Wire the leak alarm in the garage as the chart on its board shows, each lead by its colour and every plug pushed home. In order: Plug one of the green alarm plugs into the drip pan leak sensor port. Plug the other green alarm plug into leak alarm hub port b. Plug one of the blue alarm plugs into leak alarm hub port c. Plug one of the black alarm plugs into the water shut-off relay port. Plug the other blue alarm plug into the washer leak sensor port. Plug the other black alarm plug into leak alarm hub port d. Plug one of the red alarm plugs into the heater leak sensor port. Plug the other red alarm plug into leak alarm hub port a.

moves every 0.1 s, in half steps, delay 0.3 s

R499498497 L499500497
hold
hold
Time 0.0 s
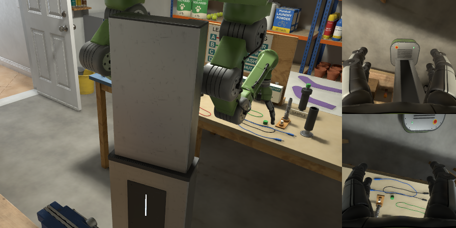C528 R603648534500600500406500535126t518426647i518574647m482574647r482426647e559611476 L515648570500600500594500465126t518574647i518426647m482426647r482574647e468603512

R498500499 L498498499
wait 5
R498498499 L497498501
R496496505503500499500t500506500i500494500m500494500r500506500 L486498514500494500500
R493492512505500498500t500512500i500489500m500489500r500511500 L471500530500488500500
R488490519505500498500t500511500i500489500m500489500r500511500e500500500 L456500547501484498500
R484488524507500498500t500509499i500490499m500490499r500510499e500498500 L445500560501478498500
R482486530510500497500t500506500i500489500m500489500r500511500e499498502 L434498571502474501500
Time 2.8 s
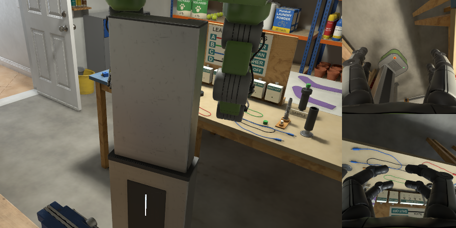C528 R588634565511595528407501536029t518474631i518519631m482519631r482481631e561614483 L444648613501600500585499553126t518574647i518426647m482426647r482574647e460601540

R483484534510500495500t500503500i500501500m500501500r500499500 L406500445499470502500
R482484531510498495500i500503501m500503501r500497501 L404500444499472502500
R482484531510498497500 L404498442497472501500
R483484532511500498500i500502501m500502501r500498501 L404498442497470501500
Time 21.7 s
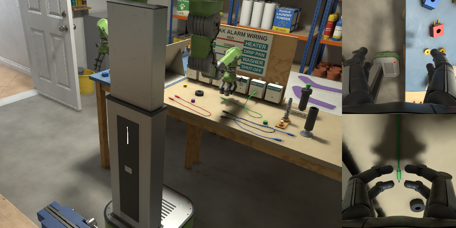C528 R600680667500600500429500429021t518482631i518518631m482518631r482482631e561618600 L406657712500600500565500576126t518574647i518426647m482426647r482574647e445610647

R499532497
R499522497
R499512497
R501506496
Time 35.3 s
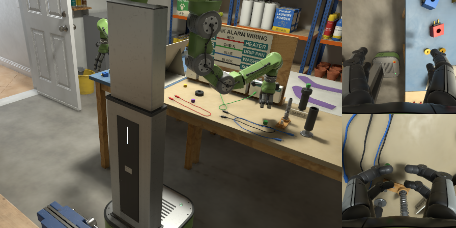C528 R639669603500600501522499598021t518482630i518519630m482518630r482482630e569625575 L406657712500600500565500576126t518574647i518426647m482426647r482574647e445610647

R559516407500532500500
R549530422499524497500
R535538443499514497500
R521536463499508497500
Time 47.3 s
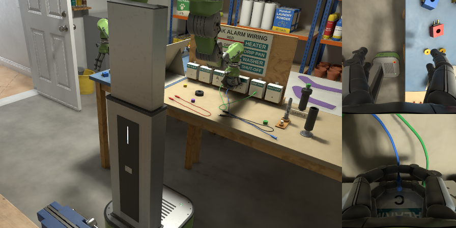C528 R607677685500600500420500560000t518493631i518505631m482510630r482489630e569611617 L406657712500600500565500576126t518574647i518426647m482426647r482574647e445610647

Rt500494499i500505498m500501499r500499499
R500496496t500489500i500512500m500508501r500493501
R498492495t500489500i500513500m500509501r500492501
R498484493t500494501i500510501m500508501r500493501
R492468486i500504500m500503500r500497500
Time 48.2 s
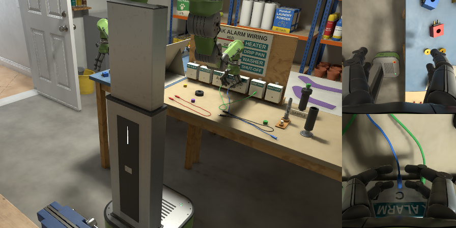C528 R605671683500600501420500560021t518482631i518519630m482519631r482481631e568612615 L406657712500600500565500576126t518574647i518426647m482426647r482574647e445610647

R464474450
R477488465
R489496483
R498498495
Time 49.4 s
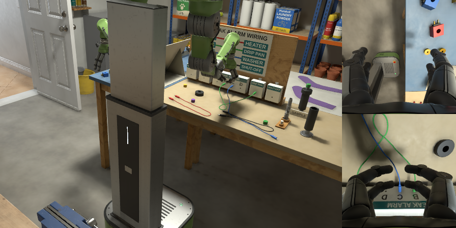C528 R595660668500600500419500558021t518482631i518519630m482518631r482482631e560617602 L406657712500600500565500576126t518574647i518426647m482426647r482574647e445610647

R509520454500458500500e494528470 Le500496500
R507524447500452500500
R507524443500446500500
R505524438500440500500
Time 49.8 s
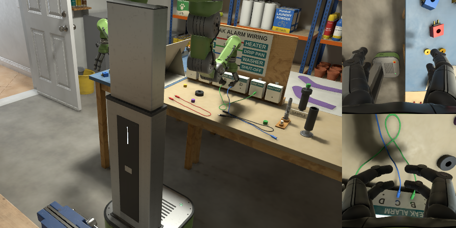C528 R597663662500600500408500538021t518482631i518519630m482518631r482482631e559620598 L406657712500600500565500576126t518574647i518426647m482426647r482574647e445610647

R502524432500436500500
R499524429500434500500
R496522426500434500500
R494520427498432499500
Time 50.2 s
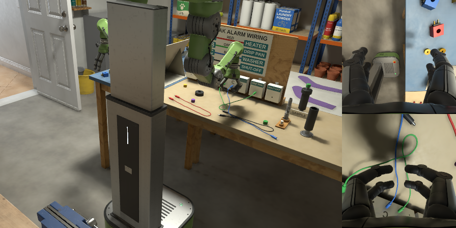C528 R598669649500600500400500497021t518482631i518519630m482518631r482482631e556625588 L406657712500600500565500576126t518574647i518426647m482426647r482574647e445610647

R491516428498432499500
R488514431500436500500
R485510434500438500500
R483508438498442499500
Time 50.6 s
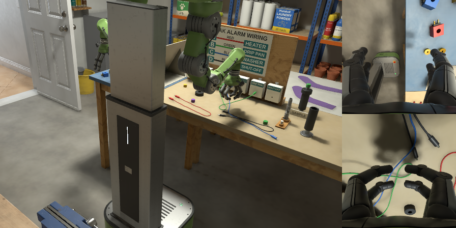C528 R597673634500600500414500449021t518482631i518519630m482518631r482482631e550627576 L406657712500600500565500576126t518574647i518426647m482426647r482574647e445610647

R483506444498448499500
R484504451499454502500
R486500458500460500500
R487500467498468499500
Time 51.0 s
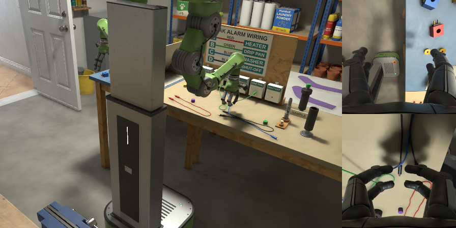C528 R593675620500600500445501416021t518482631i518519630m482518631r482482631e542626566 L406657712500600500565500576126t518574647i518426647m482426647r482574647e445610647

R490500475498476499500
R494500483500484500500
R501500498500500500500
hold
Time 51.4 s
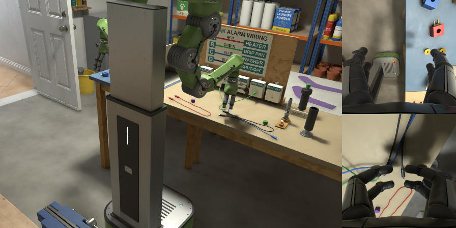C528 R591675613500600500470500404021t518482631i518519630m482518631r482482631e536625560 L406657712500600500565500576126t518574647i518426647m482426647r482574647e445610647

R501500498
hold
hold
hold
R498500499 B500499500
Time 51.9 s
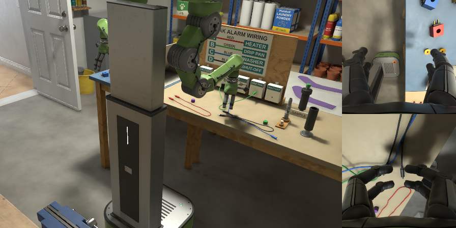C528 R590675613500600500471500404021t518482631i518519630m482518631r482482631e536625559 L406657712500600500565500576126t518574647i518426647m482426647r482574647e445610647

R495500502 B500497500
R494500504 B500496500
R494500504 B500495500
R490500505 B500493500
R486500508 B500491500
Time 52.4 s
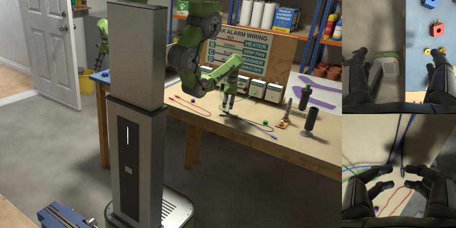C528 R590675613501600500470500404021t518482631i518519630m482518631r482482631e536625559 L406658712500600500565500576126t518574647i518426647m482426647r482574647e445610647

R483500511 B500490500
R482500513 B500489500
R480498512 B501487500
R478498513 B501486500
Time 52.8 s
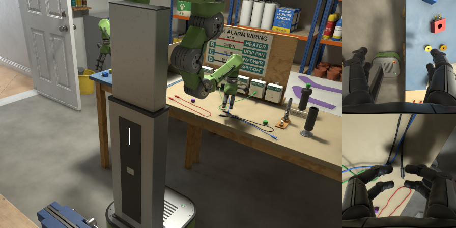C528 R590675613501600500470500405021t518482631i518519630m482518631r482482631e538625557 L409657710500600500565500576126t518574647i518426647m482426647r482574647e448610645

R477500515 B500486500
R476500517 B500486500
R474500518 B500485500
R474500518 B500484500
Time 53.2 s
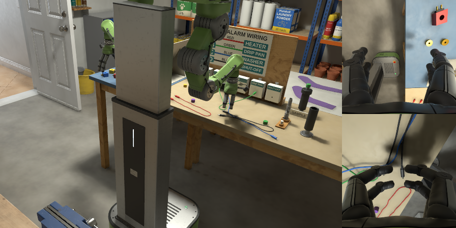C528 R591675613501600500470500405021t518482631i518519630m482518631r482482631e543625553 L414657706500600500565500576126t518574647i518426647m482426647r482574647e453610642

R475500516 B500484500
R475500516 B500484500
R475500516 B500484500
R475498516 B501485500
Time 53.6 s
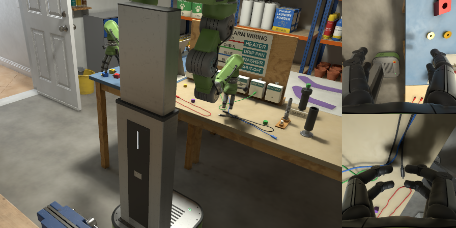C528 R590675613501600500470500405021t518482631i518519630m482518631r482482631e549626549 L419657702500600500565500576126t518574647i518426647m482426647r482574647e458610638

R476498517 B501485500
R476500517 B500485500
R477500515 B500486501
R478498513 B500488500
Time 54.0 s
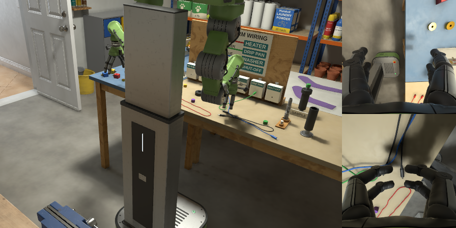C528 R590675613501600500470500405021t518482631i518519630m482518631r482482631e556626545 L425657698500600500565500576126t518574647i518426647m482426647r482574647e464610634

R480498512 B500489500
R483500511 B500490500
R484500509 B500491500
R486500508 B500492500
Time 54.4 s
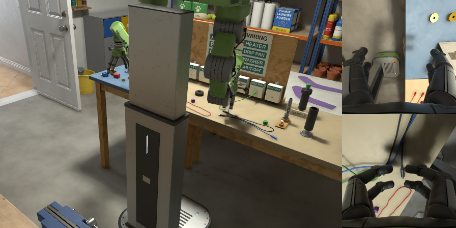C528 R590675613501600500470500405021t518482631i518519630m482518631r482482631e562627542 L430657694500600500565500576126t518574647i518426647m482426647r482574647e469610630

R492498505 B500494500
R494498504 B500495500
R495498502
B500499500
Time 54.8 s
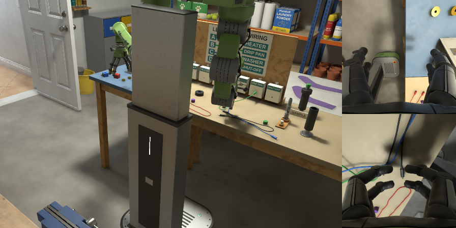C528 R590675613501600500470500405021t518482631i518519630m482518631r482482631e565627541 L433657692500600500565500576126t518574647i518426647m482426647r482574647e472610628

R498500499
hold
hold
hold
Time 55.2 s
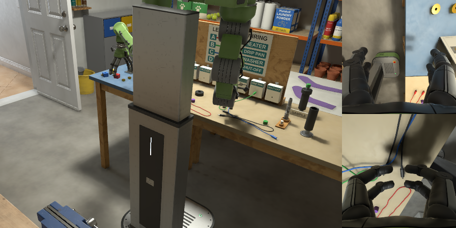C528 R590675613500600500470500405021t518482631i518519630m482518631r482482631e567627541 L434657691500600500565500576126t518574647i518426647m482426647r482574647e473610627

R500510489504502500500
R501522481510506497500
R500532478511506498500
R498538482511504498500
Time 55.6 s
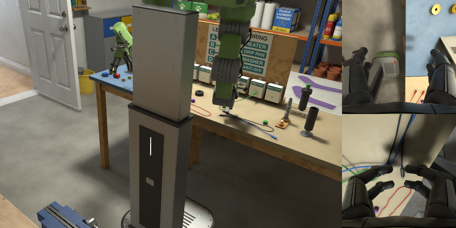C528 R590675613501600501470501405021t518482631i518519630m482518631r482482631e567627541 L434657691500600500565500576126t518574647i518426647m482426647r482574647e473610627

R500544489
R500542494503502499500
R501534498
R501524498
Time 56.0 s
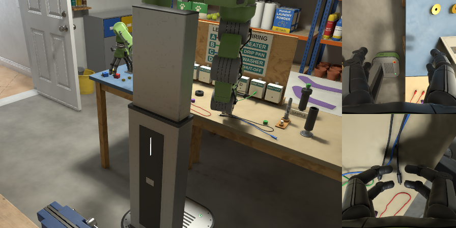C528 R590683609502600508467508406021t518482631i518519630m482518631r482482631e564630533 L434657691500600500565500576126t518574647i518426647m482426647r482574647e473610627

R501514498
R501506498
Ri500500501
hold
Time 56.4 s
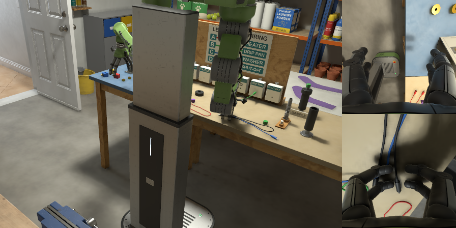C528 R590690609503600508466508406021t518482631i518519630m482518630r482482631e563632531 L434657691500600500565500576126t518574647i518426647m482426647r482574647e473610627

Ri500500501
hold
Rt500503500i500498501m500498501r500503500
Rt500505500i500496501m500496501r500505500
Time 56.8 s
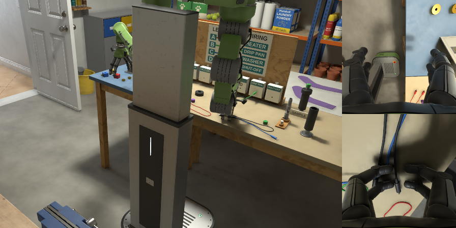C528 R590690609503600508466509406021t518482631i518518630m482518630r482482631e563632531 L434657691500600500565500576126t518574647i518426647m482426647r482574647e473610627

Rt500505500i500496501m500496501r500505500
R501504498501498498500t500504500i500495500m500495500r500505500
Rt500503500i500495500m500495500r500505500
R501502498500500500500t500503500i500496501m500495501r500502500
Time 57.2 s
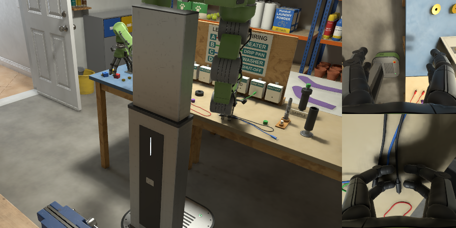C528 R590690609503600508466509406015t518485631i518516630m482515630r482485631e563632531 L434657691500600500565500576126t518574647i518426647m482426647r482574647e473610627

Rt500504500i500496501m500501501r500500499
Ri500495500r500500499
Rt500504500i500495500
Rt500504500i500495500
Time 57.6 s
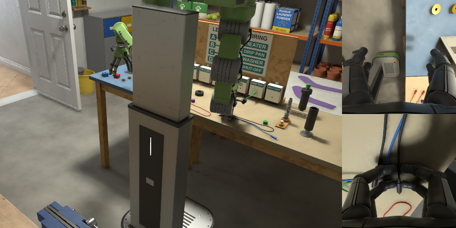C528 R590690609503600508467509406005t518489631i518510631m482512631r482487631e563632531 L434657691500600500565500576126t518574647i518426647m482426647r482574647e473610627

Rt500505500i500495500
Rt500503499i500497500
R501504496t500507494i500489493m500490494r500511494
Rt500513489i500480485m500480487r500520487
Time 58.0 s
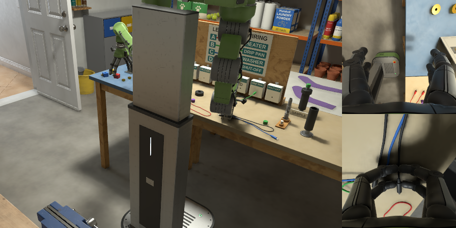C528 R590690609503600508467509406000t518493632i518507631m482513630r482487631e563632531 L434657691500600500565500576126t518574647i518426647m482426647r482574647e473610627

Rt500518485i500473478m500474481r500525482
R501496498497500501500i500474479m500476483
R501486498492500503500
R502472501490500505500
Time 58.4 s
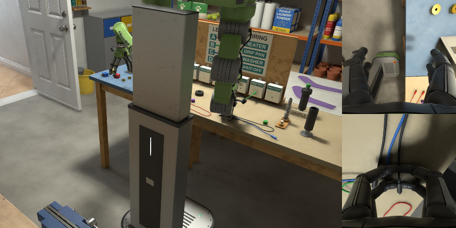C528 R590690609503600508467509406000t518493631i518507631m482511629r482489629e563632531 L434657691500600500565500576126t518574647i518426647m482426647r482574647e473610627

R503464499488500504500
R501474498492500503500
R501490498
R501498498
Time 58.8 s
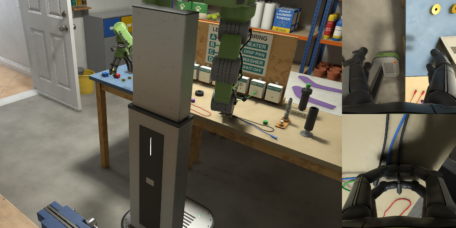C528 R590686609501600503467503406000t518493631i518506631m482510629r482489629e564631534 L434657691500600500565500576126t518574647i518426647m482426647r482574647e473610627

hold
hold
hold
hold
R500500500
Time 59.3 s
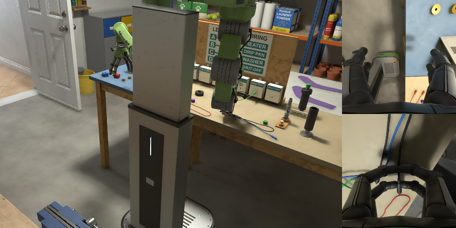C528 R590684609500600500467500406000t518493631i518506631m482510629r482489629e565630537 L434657691500600500565500576126t518574647i518426647m482426647r482574647e473610627

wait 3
R497474497503506497500
R494444498508514495500
R492414499514522492500
R487396499516526491500
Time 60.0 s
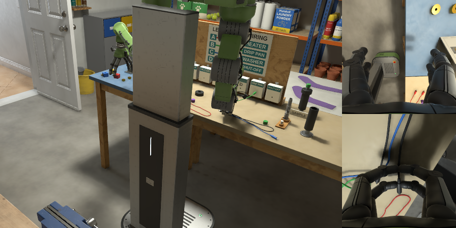C528 R590684610500600500467500406000t518493631i518506631m482510629r482489629e565630537 L434657691500600500565500576126t518574647i518426647m482426647r482574647e473610627

R485386501517528489500
R489386502518528492500
R499388513518524492500
R513396528516516491500m500476483
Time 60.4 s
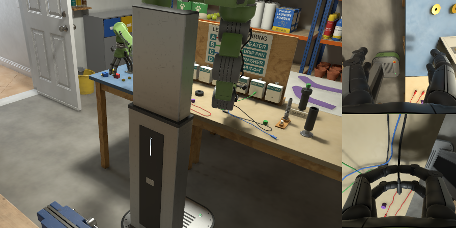C528 R588667610506599509454511412000t518493631i518506631m482510629r482489629e565627533 L434657691500600500565500576126t518574647i518426647m482426647r482574647e473610627

R535418550514504491500
R555440568510490491500
R568462580504482489500
R575476584502476488500t500518485
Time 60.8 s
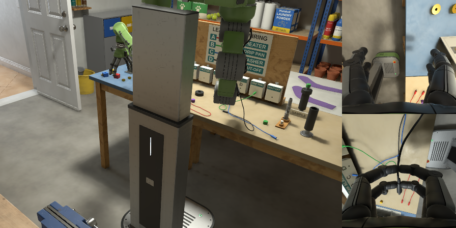C528 R588643613516597521441526424000t518493631i518506631m482510629r482489629e566621535 L434657691500600500565500576126t518574647i518426647m482426647r482574647e473610627

R577482583502476488500
R579486579501484492500
R584500565504510501500
R585512546506536511500
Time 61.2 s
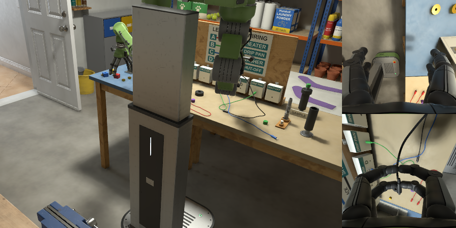C528 R602634630520594527452533419000t518493631i518506631m482510629r482489629e570617552 L434657691500600500565500576126t518574647i518426647m482426647r482574647e473610627

R575520522506552517500
R561526502507562522500
R549528489506566524500
R541528483503566520500
